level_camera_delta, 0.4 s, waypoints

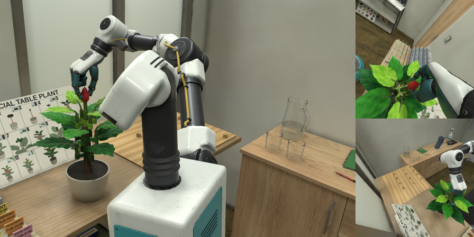R -271 441 1169, -1 100 1, -81 -1 -59, 10, tips 8 30 125, 20 65 125, 7 45 69, -10 41 62, -22 40 56. Base. Camera 823, 2 40 92, 100 -6 0

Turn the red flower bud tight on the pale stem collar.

R500500500500500500490t509498499i494502500m500500499l501500499 B500500500
